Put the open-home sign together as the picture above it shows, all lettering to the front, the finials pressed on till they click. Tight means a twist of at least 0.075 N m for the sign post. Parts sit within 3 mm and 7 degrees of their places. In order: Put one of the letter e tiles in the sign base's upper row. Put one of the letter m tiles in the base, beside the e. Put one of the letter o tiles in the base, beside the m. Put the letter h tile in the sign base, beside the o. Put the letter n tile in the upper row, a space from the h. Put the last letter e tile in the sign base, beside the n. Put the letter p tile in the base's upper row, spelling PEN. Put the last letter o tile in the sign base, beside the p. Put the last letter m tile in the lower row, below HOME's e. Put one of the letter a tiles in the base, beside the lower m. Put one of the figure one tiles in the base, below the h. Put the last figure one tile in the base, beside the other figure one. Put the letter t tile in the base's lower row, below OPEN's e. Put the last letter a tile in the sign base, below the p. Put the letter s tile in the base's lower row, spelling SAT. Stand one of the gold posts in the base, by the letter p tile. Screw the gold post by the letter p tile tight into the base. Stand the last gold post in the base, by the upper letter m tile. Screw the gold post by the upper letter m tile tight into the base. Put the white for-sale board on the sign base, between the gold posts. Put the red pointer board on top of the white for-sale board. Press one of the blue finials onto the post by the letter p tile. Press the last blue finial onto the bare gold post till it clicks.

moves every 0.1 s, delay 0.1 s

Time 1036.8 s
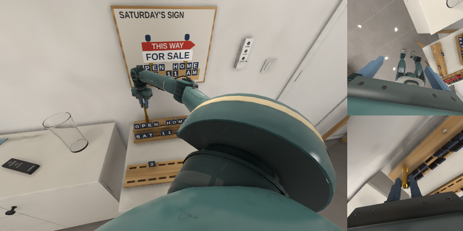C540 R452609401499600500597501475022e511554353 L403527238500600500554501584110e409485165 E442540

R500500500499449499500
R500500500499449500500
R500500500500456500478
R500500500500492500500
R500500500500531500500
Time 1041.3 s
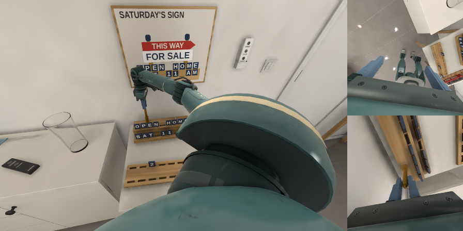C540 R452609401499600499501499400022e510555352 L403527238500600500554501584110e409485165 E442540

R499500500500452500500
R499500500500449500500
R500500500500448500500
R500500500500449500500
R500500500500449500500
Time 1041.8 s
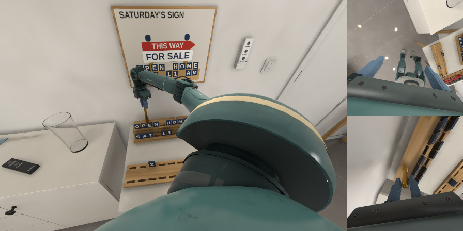C540 R452609401500600500580500440022e511554352 L403527238500600500554501584110e409485165 E442540

R500500500500449499500
R500500500500449499500
R500500500499449500500
R500500500499449500500
R500500500500456500478
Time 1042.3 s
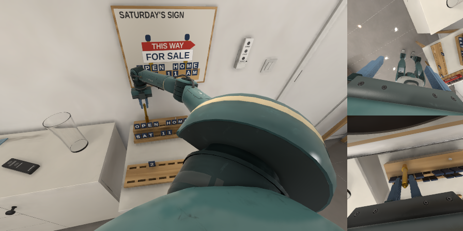C540 R452609401500600500597500523022e511553353 L403527238500600500554501584110e409485165 E442540

R500500500500492500500
R500500500500531500500
R500500500500548500500
R500500500501551500500
R501499501501551500500e499506499
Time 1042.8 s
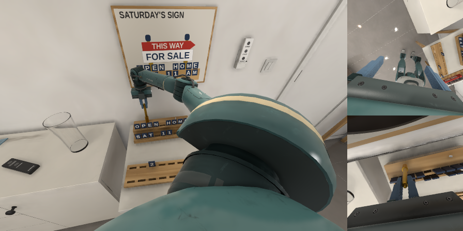C540 R452609401500600500598500517014e511553353 L403527238500600500554501584110e409485165 E442540

R501499501500552500500
R501499500501552500500
R501499500501551500500
R501499501500551500500
R501499500501551500500
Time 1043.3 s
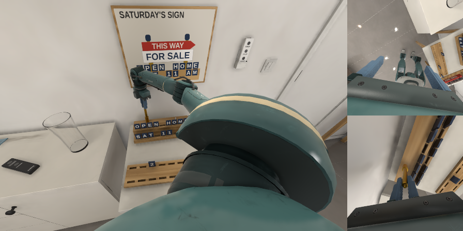C540 R452609401499600500569500427014e510555352 L403527238500600500554501584110e409485165 E442540

R501499500501551500500
R501499500500544500510
R501499500500507500508
R501499500500467500500
R500500500500450500500
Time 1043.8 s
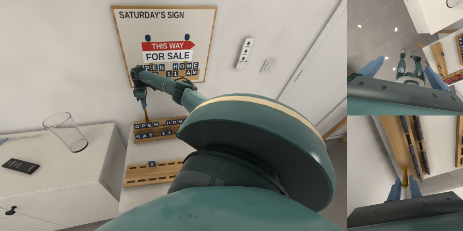C540 R452609401499600499515500401022e510556352 L403527238500600500554501584110e409485166 E442540

R500501500500447500500
R500500500500447500500
R500500500500447499500
R499500500500447499500
R499500500499447500500
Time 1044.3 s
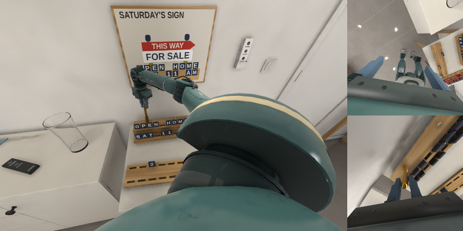C540 R453609401500600500587500451022e511554352 L403527238500600500554501584110e409485165 E442540

R500500500499447500500
R501500500500454500478
R500500500500492500500
R500500500500533500500
R501500500500550500500
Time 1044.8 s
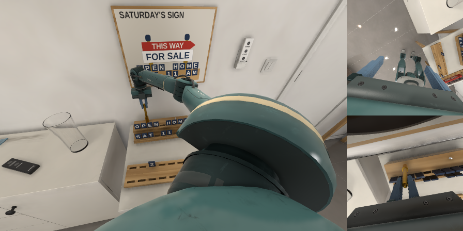C540 R452609401499600500599501513015e511553353 L403527238500600500554501584110e409485165 E442540

R501500500500553500500
R501500500500553500500
R501500500501553500500
R501500500501553500500
R501500500500553500500
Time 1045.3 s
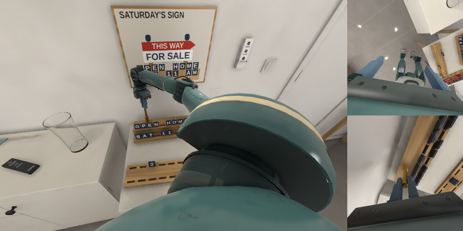C540 R452609401499600500564500423014e511554352 L403527238500600500554501584110e409485165 E442540

R501499500500551500500e499506498
R501499500501546500500
R501499500500530500500
R500499500500513500500
R500499500500505500500
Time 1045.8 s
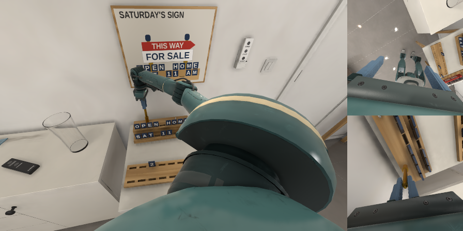C540 R452609401500600499493499400014e510556352 L403527238500600500554501584110e409485165 E442540

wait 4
R499499500
R499498500
hold
hold
R499498500501500500512
hold
